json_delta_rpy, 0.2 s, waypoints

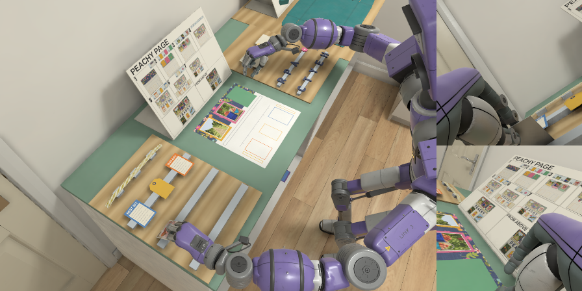R 600 -323 64, 31 34 -89, 86 31 41, 9, tips 15 29 124, 15 63 126, 6 44 75, -10 40 66. L 748 360 68, 65 -27 -71, -65 28 -71, 0, tips 15 -41 125, 24 -53 126, 6 -54 126, -10 -41 61. Base. Camera 581 652 947, 8 -56 -82, -99 -15 0

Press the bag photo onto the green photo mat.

{"right": {"position": {"x": 0.0, "y": 0.3, "z": -0.2}, "grip": 0.11, "thumb": {"thumb_x": 0.0, "thumb_y": -0.1, "thumb_z": 0.1}, "index": {"index_x": -0.4, "index_y": 0.7, "index_z": 0.1}, "middle": {"middle_x": -0.1, "middle_y": -0.1, "middle_z": -0.1}, "ring": {"ring_x": 0.0, "ring_y": 0.0, "ring_z": 0.1}}, "left": {"position": {"x": -0.5, "y": -10.2, "z": 12.0}, "thumb": {"thumb_x": 1.0, "thumb_y": -6.6, "thumb_z": -1.8}, "index": {"index_x": -1.0, "index_y": 4.1, "index_z": -1.8}, "middle": {"middle_x": -0.3, "middle_y": 3.8, "middle_z": -1.7}, "ring": {"ring_x": 0.0, "ring_y": 0.0, "ring_z": -0.1}}, "base": {"forward": 0.0, "left": -0.1, "turn_left": 0.0}}
